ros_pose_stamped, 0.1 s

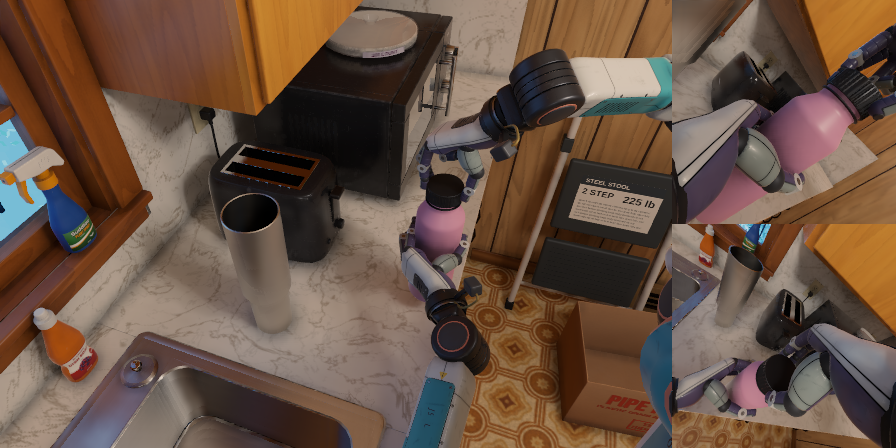R 380 -348 307, 0 0 -100, 97 -26 0, 49, tips 14 14 123, 23 78 123, 4 77 123, -8 29 64, -17 31 56. L 380 -363 189, -13 -99 0, -99 13 0, 67, tips 14 -8 123, 21 -94 122, 4 -85 123, -13 -89 120, -29 -97 101. Camera 306 257 809, 29 -65 -70, -93 -36 -4
right_pose: {position: {x: 0.3800, y: -0.3479, z: 0.3072}, orientation: {x: -0.794, y: -0.608, z: 0.000, w: 0.001}}
right_gripper: {position: 0.0486}
right_thumb: {thumb_x: 0.0141, thumb_y: 0.0136, thumb_z: 0.1228}
right_index: {index_x: 0.0234, index_y: 0.0777, index_z: 0.1231}
right_middle: {middle_x: 0.0037, middle_y: 0.0768, middle_z: 0.1232}
right_ring: {ring_x: -0.0078, ring_y: 0.0291, ring_z: 0.0638}
right_little: {little_x: -0.0173, little_y: 0.0308, little_z: 0.0564}
left_pose: {position: {x: 0.3796, y: -0.3626, z: 0.1891}, orientation: {x: 0.465, y: -0.531, z: 0.469, w: 0.531}}
left_gripper: {position: 0.0671}
left_thumb: {thumb_x: 0.0137, thumb_y: -0.0076, thumb_z: 0.1226}
left_index: {index_x: 0.0208, index_y: -0.0944, index_z: 0.1216}
left_middle: {middle_x: 0.0043, middle_y: -0.0850, middle_z: 0.1230}
left_ring: {ring_x: -0.0125, ring_y: -0.0886, ring_z: 0.1197}
left_little: {little_x: -0.0291, little_y: -0.0970, little_z: 0.1010}

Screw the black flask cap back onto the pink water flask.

right_pose: {position: {x: 0.3800, y: -0.3468, z: 0.3057}, orientation: {x: -0.905, y: -0.425, z: 0.000, w: 0.001}}
right_gripper: {position: 0.0341}
right_thumb: {thumb_x: 0.0206, thumb_y: 0.0621, thumb_z: 0.1008}
right_index: {index_x: 0.0206, index_y: 0.0473, index_z: 0.1160}
right_middle: {middle_x: 0.0049, middle_y: 0.0472, middle_z: 0.1114}
right_ring: {ring_x: -0.0081, ring_y: 0.0293, ring_z: 0.0624}
right_little: {little_x: -0.0161, little_y: 0.0309, little_z: 0.0571}
left_pose: {position: {x: 0.3804, y: -0.3622, z: 0.1899}, orientation: {x: 0.468, y: -0.532, z: 0.467, w: 0.529}}
left_gripper: {position: 0.0523}
left_thumb: {thumb_x: 0.0183, thumb_y: -0.0606, thumb_z: 0.1026}
left_index: {index_x: 0.0206, index_y: -0.0763, index_z: 0.1236}
left_middle: {middle_x: 0.0052, middle_y: -0.0669, middle_z: 0.1200}
left_ring: {ring_x: -0.0120, ring_y: -0.0804, ring_z: 0.1197}
left_little: {little_x: -0.0294, little_y: -0.0956, little_z: 0.1011}
